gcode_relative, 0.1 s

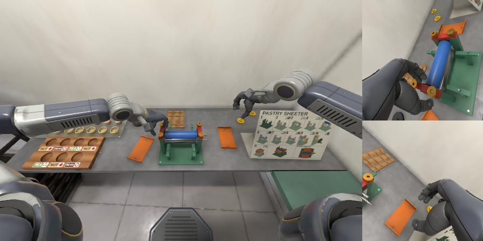R 513 -271 1140, 0 1 -100, 99 17 0, 44, tips 15 18 125, 23 76 126, 7 77 125, -10 40 66, -21 39 59. L 466 105 1064, -1 1 -100, -72 69 1, 44, tips 15 -17 125, 24 -76 126, 7 -76 126, -10 -40 66, -21 -39 60. Base. Head 0 48. Camera 112 -1 1528, 67 0 -75, 0 -100 0

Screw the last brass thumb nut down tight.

T1 G91 G1 X0.0 Y0.0 Z0.0 A0.0 B0.0 C0.0 S43.6
T2 G91 G1 X0.2 Y0.0 Z1.3 A-0.1 B-0.2 C7.1 S44.1
